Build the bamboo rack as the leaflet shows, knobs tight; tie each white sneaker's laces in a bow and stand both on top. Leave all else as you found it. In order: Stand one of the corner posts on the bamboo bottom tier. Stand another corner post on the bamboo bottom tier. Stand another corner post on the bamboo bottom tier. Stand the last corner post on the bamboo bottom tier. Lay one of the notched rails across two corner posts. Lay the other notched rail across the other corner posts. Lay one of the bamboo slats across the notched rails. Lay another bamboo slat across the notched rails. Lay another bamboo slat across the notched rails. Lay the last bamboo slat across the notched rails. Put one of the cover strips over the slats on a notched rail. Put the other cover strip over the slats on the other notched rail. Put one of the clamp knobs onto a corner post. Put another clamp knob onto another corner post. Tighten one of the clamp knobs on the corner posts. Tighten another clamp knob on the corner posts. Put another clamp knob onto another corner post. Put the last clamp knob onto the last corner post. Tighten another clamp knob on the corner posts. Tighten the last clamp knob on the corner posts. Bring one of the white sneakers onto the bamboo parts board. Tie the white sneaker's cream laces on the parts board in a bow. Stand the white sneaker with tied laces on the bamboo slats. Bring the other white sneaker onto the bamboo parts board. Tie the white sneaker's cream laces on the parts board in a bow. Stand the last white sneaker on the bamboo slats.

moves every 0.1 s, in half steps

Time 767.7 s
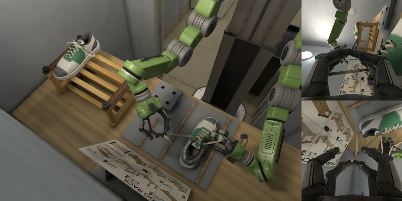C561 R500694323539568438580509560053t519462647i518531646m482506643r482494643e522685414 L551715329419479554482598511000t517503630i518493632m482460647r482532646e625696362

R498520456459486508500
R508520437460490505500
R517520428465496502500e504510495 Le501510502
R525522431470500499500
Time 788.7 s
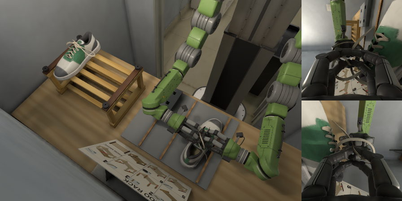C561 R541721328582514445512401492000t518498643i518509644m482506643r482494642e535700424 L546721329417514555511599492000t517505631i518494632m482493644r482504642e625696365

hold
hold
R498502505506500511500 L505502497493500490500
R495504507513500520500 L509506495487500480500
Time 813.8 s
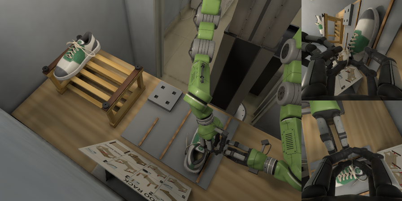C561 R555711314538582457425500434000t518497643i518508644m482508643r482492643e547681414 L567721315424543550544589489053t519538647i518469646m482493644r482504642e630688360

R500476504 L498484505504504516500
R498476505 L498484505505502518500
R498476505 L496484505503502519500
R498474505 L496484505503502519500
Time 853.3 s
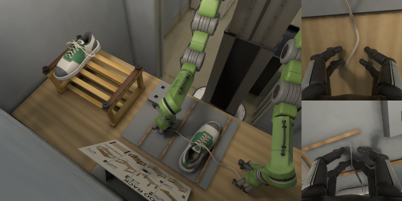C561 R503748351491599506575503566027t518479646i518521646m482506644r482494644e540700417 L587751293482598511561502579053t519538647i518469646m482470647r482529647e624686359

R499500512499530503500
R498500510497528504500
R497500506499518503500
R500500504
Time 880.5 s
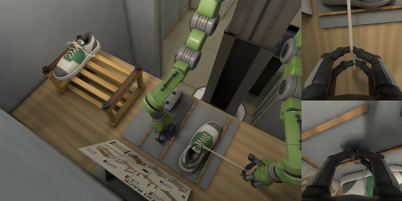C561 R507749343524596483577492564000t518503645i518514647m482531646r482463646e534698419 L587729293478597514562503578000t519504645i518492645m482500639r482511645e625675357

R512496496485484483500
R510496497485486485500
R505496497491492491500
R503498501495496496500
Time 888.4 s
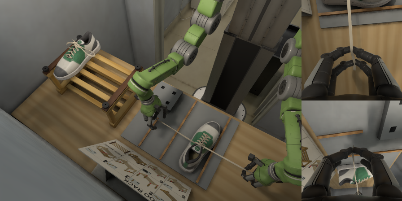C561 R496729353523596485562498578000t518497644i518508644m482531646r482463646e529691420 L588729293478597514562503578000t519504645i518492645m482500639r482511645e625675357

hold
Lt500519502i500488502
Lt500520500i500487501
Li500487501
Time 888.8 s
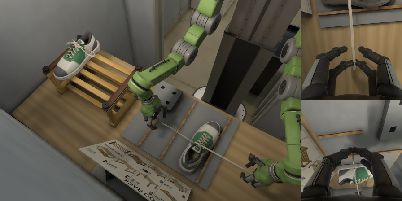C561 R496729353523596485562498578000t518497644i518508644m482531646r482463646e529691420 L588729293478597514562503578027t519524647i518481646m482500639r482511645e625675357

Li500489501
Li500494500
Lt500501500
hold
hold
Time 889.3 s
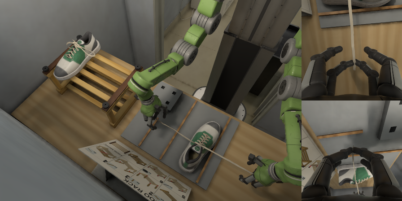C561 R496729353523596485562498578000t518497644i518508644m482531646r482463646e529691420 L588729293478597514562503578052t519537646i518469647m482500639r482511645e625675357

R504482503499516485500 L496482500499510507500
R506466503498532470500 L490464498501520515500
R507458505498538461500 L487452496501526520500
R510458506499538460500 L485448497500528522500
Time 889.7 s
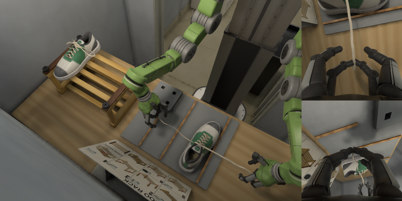C561 R497724353536591478574487566000t518497644i518508644m482531646r482463646e526686421 L586723292472594518571508570052t519537646i518469646m482500639r482511645e625672355

R507460505502540461500 L482446496499530523500
R507466505506542463500 L479446495499534523500
R507472505512542467500 L478448496496536522500
R507476505517542468500 L476450497493536522500e492482472
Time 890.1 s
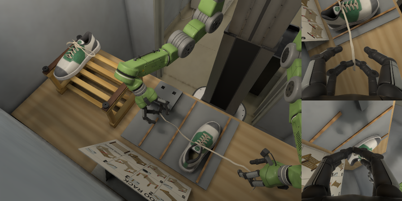C561 R499716354550580468584463540000t518497644i518508644m482531646r482463646e524681424 L581712291461589524583522551052t519537646i518469646m482500639r482511645e625666350

R505478506520542469500 L474454498491536518500
R505478506523540470500 L472458499487536514500
R505482506523540470500 L471462501484536513500
R504480507524540472500 L471464501483536511500
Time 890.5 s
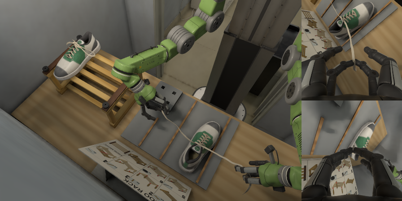C561 R500712354557574464580441507000t518497644i518508644m482531646r482463646e524676426 L575703290458587527590535525052t519537646i518469646m482500639r482511645e623662347

R505480506526540471500 L471464501483536511500
R509478504526540471500 L471466501483536511500
R513478503528538472500e502492504 L470470499483536511500e483480489
R513476500528536472500 L472474499482536509500
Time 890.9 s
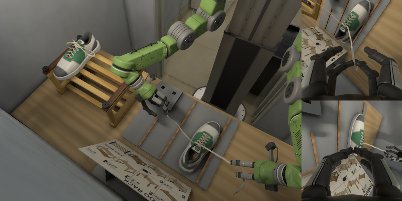C561 R501708355560569460566429477000t518497644i518508644m482531646r482463646e524672428 L569697290459587528590543500052t519537646i518469646m482500639r482511645e619659344

R513478500531536473500 L471476501481536507500
R514476502531536473500 L471480501481536507500
R514476502531536473500e503488501 L471482501481536507500e480488492
R516476501532536470500e501496502 L470484502480536506500e478488491
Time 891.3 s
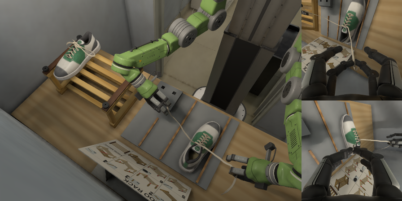C561 R505702354563565458537427443000t518497644i518508644m482531646r482463646e526669429 L562692290461588527582546467052t519537646i518469646m482500639r482511645e615656343

R518476500532534470500e503500501 L470486502480536506500e477490494
R517476498533534472500e504502500 L470488502480536506500e477492494
R519476497534534474500e504502500 L468488503480536506500e476492497
R522478495534534474500e506502499 L464490505478536505500e475492499
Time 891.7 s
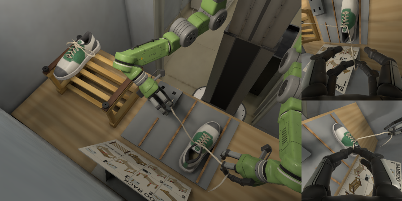C561 R508698353565562456505439421000t518497644i518508644m482531646r482463646e527669429 L555690290464590524568543440052t519537646i518469646m482500639r482511645e610654342

R521478493534534474500e505504497 L460488505477534503500e485494501
R523476493535534473500 L456490507477534503500e470506502
R523476493536532474500 L458492506478534505500
R523478493536532474500 L465494502477534507500
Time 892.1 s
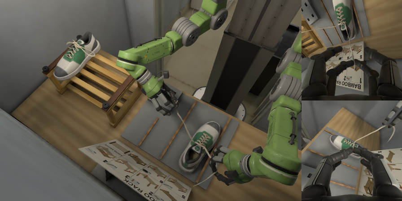C561 R513693352566560456474463411000t518497644i518508644m482531646r482463646e529668429 L546688291467593518548533419052t519537646i518469646m482500639r482511645e604654343

R524478490536532474500 L482498496480532513500
R526478489536534474500 L500500491482530518500
R526476484537534476500 L516504487487530523500
R527476482537534476500 L524506485489530526500
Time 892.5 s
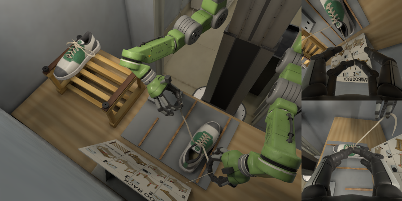C561 R517689349567560455448494415000t518497644i518508644m482531646r482463646e531666429 L544688289460590514524526406052t519537646i518469646m482500639r482511645e606660342

R525476478536534479500 L527508486487528527500
R525478474538534478500 L525508487485526528500
R524478472539534480500 L525508492482526527500
R522478473537534481500 L523508493480526526500
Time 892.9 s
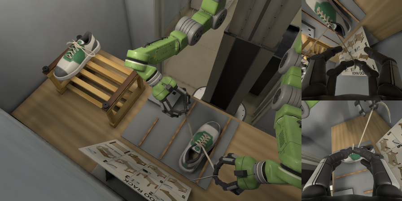C561 R522684343565562456431526433000t518497644i518508644m482531646r482463646e532664426 L549690286446583515500518402052t519537646i518469646m482500639r482511645e612668342

R522482473536538482500 L522508495478524527500
R521484471534540483500 L521508496478524527500
R520486469533542485500 L516506496477522525500
R519486468531544486500 L510508493475520526500
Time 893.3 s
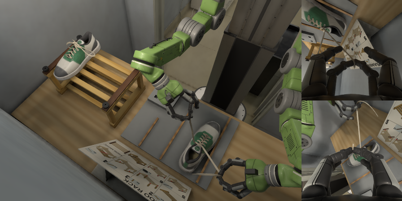C561 R526681337562564455422547460000t518497644i518508644m482531646r482463646e533663423 L552692284434574513483502402052t519537646i518469646m482500639r482511645e618676343

R519488468529544487500 L497510490476516528500
R518488470527542486500 L482514487477514530500
R520486492516534478500 L460516484478512532500
R524486521501524468500 L439520482479510533500
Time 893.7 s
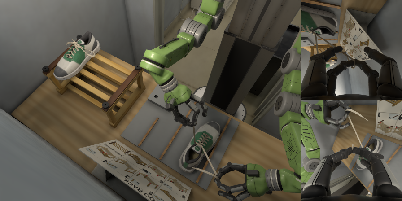C561 R530678330555567450422563498000t518497644i518508644m482531646r482463646e535664422 L548695281420559510473479406052t519537646i518469646m482500639r482511645e621682344

R531496556488512459500 L425522489484504531500
R539504575478504453500 L422524497490498523500
R557504540471494452500 L423526504494496519500
R573500489467488454500 L427530506498494517500
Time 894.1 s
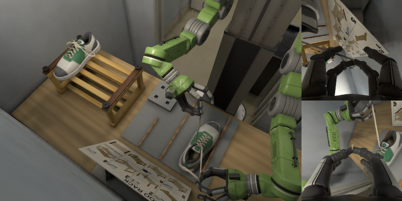C561 R539678340569539439445583492000t518497644i518508644m482531646r482463646e542675435 L532699279410544508476467409052t519537646i518469646m482500639r482511645e616686345

R582504453467484454500 L431534506498492514500
R582512442470484455500 L435534509499492512500
R570516448474488462500 L446528512500494509500
R555514463478492471500 L459522517501496506500
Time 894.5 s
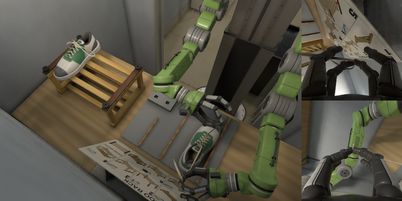C561 R556679328582504443474591469000t518497644i518508644m482531646r482463646e543682431 L518706280407536504483465408052t519537646i518469646m482500639r482511645e612688347

R532508483487496484500 L478510514500498504500
R512502498495498494500
hold
hold
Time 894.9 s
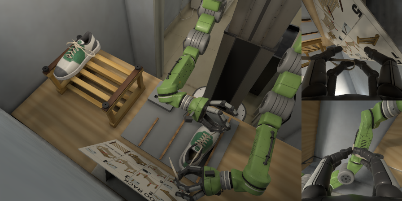C561 R559680326583494445482591463000t518497644i518508644m482531646r482463646e543684429 L515707282406534503484465408052t519537646i518469646m482500639r482511645e611689348

hold
hold
hold
hold
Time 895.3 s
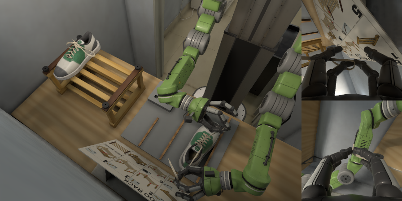C561 R559680326583494445482591463000t518497644i518508644m482531646r482463646e543684429 L515708282406534503484465408052t519537646i518469646m482500639r482511645e611688348

hold
hold
hold
hold
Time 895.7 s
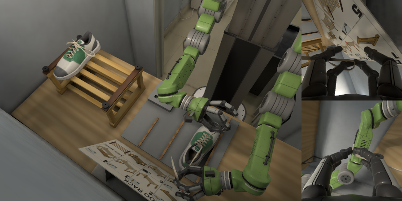C561 R559680326583494445482591463000t518497644i518508644m482531646r482463646e543684429 L515707282406534503484465408052t519537646i518469646m482500639r482511645e611688348

hold
hold
R497504506481502512500 L503488514513500507500
R491508509463502524500 L505478527526502511500
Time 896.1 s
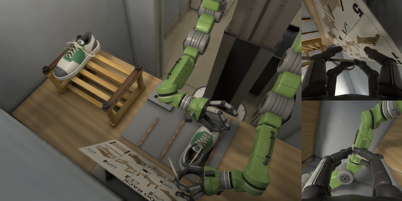C561 R559680326583494444478589459000t518497644i518508644m482531646r482463646e543685429 L516707283406532504485468407052t519537646i518469646m482500639r482511645e611689349

R494510514455502530500 L508478529534504514500
R498508519453504531500 L508478525537506515500
R503512523453504531500 L509484522540508516500
R506512524452502529500 L511484521541510515500
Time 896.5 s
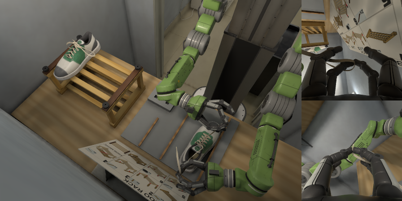C561 R558682329583495444459563434000t518497644i518508644m482531646r482463646e544688432 L517702288403521515483492402052t519537646i518469646m482500639r482511645e613689348

R506516524454502528500 L514488522542510512500
R502516521454502528500 L514492522541510510500
R501520520453502531500 L514494522541512510500
R500520518453502531500 L514494522540514508500
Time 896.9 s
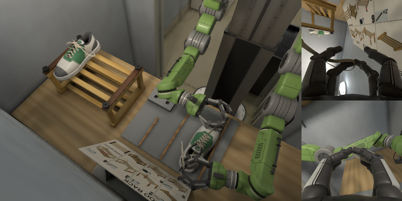C561 R559686334583495444448527419000t518497644i518508644m482531646r482463646e546691435 L520700293404507526476521405052t519537646i518469646m482500639r482511645e613688346

R498522517452502529500 L515498521540514504500
R496524513453502527500 L514504522541512497500
R494524510453502527500 L514506522542512494500
R493524508452504529500 L515506524541512492500
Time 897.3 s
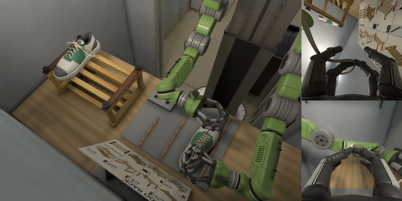C561 R558691336583493445444487418000t518497644i518508644m482531646r482463646e546695437 L523701297406498535468548418052t519537646i518469646m482500639r482511644e613686344

R490524507452504529500 L515506524540512491500
R489524506451504527500 L516508526541514488500
R490524503453504527500 L517510525541514488500
R489526501454504528500 L517510525539514489500
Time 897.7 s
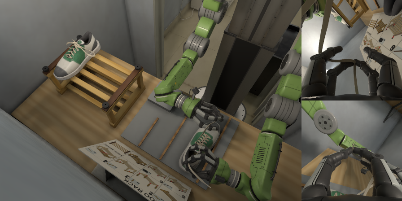C561 R556697337583492445449449431000t518497644i518508644m482531646r482463646e545698437 L526703302410494542467572439052t519537646i518469646m482500639r482511644e613686343

R487524497453504531500 L520510526538512487500
R487524496453504531500 L520510526539512484500
R485524497455504530500 L522510525537512481500
R484522495456506532500 L523510527536512479500
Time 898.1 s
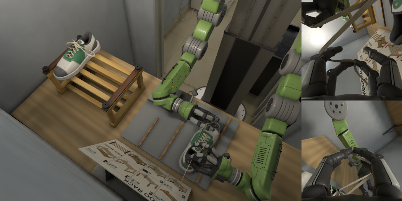C561 R553702336583492445460422451000t518497644i518508644m482531646r482463646e543700434 L530705306412492547471588462052t519537646i518469646m482500639r482511644e614687344

R482520491454506533500 L524510526535512477500
R482520491454504533500 L524510526535512477500
R479520490456504532500 L525510523534510483500
R479518490457504529500 L526510520532510488500
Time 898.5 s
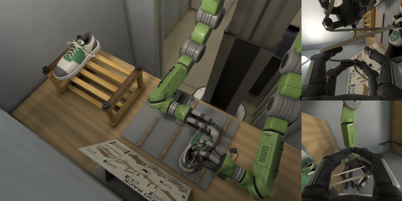C561 R549707334583493445483403486000t518497644i518508644m482531646r482463646e541701431 L536708311415493553486599491052t519537646i518469646m482500639r482511644e617688346

R474514493458504510500 L530508514530508502500
R470510498463504490500 L528506510529506512500
R478506500477504487500 L519504506519504510500
hold
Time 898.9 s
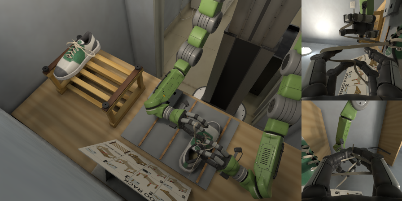C561 R543709332581480445483402511000t518497644i518508644m482531646r482463646e537701427 L541709313418480554483598511052t519537646i518469646m482501639r482511644e617688344

hold
L501496506498500501500
hold
hold
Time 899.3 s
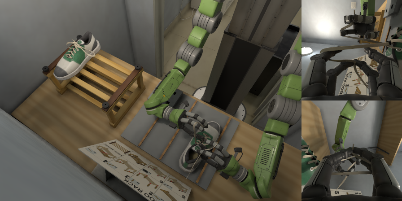C561 R543709333581480445483402511000t518497644i518508644m482531646r482463646e537701427 L541709313418479554482598511052t519537646i518469646m482501639r482511644e617688344

hold
R500500500498500501500 L501498502
hold
hold
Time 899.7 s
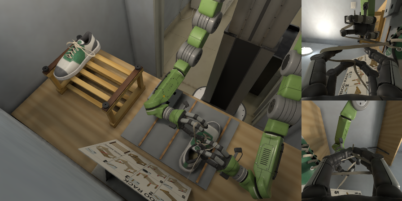C561 R543709332581480445483402512000t518497644i518508644m482531646r482463646e536701427 L541709313418479554482598511052t519537646i518469646m482501639r482511644e617687344

hold
hold
hold
hold
